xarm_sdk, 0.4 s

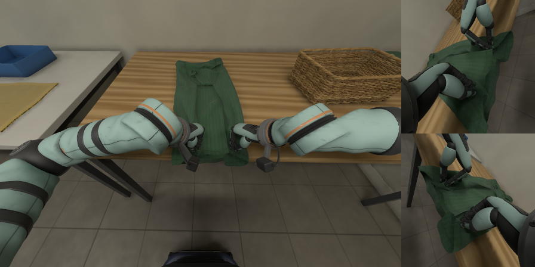R 493 -102 21, 0 11 -99, 85 52 6, 0, tips 12 34 105, 18 41 105, 5 42 105. L 494 15 20, 0 0 -100, -85 53 0, 0, tips 12 -31 105, 18 -41 105, 4 -42 106. Base. Head 0 30. Camera 274 -1 362, 62 0 -78, 0 -100 0
right.set_servo_cartesian([492.9, -101.8, 20.9, 176.5, -5.4, 121.8])
right.set_gripper_position(0)
right.move_thumb(12.1, 33.6, 105.0)
right.move_index(18.3, 41.4, 105.2)
right.move_middle(4.6, 42.2, 104.7)
left.set_servo_cartesian([494.2, 14.6, 20.2, 179.8, 0.2, -122.0])
left.set_gripper_position(0)
left.move_thumb(11.9, -30.8, 105.3)
left.move_index(18.1, -40.7, 105.0)
left.move_middle(3.7, -42.1, 106.0)
base.move(0.0, 0.0, 0.0)
head.move(-0.1, 29.9)

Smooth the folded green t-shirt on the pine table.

right.set_servo_cartesian([493.0, -102.8, 20.3, 176.5, -5.4, 121.8])
right.move_thumb(17.7, 70.5, 82.7)
right.move_index(14.6, 19.3, 92.0)
right.move_middle(4.1, 30.6, 97.8)
left.set_servo_cartesian([494.2, 17.2, 18.6, 179.8, 0.1, -122.0])
left.move_thumb(18.0, -69.4, 82.9)
left.move_index(14.4, -17.9, 91.1)
left.move_middle(4.2, -28.8, 97.2)
base.move(-0.1, 0.0, 0.0)
head.move(-0.1, 30.1)
